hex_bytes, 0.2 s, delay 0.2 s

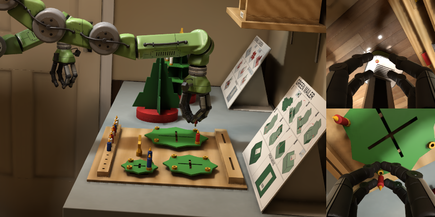R 131 501 1747, -1 100 0, -86 -1 50, 0, tips 18 -6 146, 18 7 146, -18 12 146, -18 -13 147. L -386 514 2202, -1 100 0, 79 0 -61, 26, tips 18 21 146, 18 -21 147, -18 -21 147, -18 21 147. Base. Camera 578, 1 26 97, 100 -6 0

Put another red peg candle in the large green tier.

7FA80B83184D805803FFF800800800800800800800800800800800800800800800800800800CAB800800800800800800800800800800800800800800800
